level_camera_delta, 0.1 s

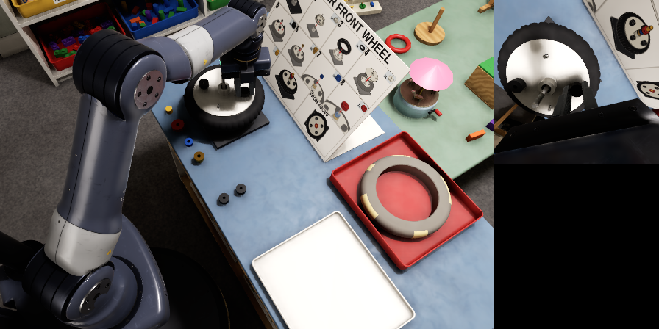R -3 740 609, -1 100 0, 99 1 11, 22. Base. Camera 843, 0 88 47, 100 0 0

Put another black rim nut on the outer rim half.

R500500500499545501512 B500500500
